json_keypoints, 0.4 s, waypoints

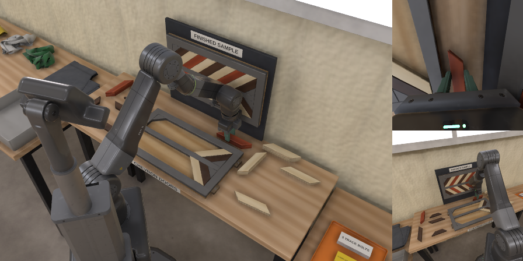R 326 -532 34, 7 -8 -99, 65 -75 11, 30. Base. Camera -690 -170 1124, 70 -15 -70, -21 -98 -1
{"arm": {"points": [318.1, -522.3, 153.4, 309.9, -513.3, 31.4, 342.7, -551.2, 36.8]}, "base": [0.0, 0.0, 0.000]}

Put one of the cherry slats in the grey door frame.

{"arm": {"points": [316.6, -518.2, 174.6, 311.8, -512.8, 53.2, 337.3, -543.4, 57.4]}, "base": [-0.1, 0.2, 0.000]}
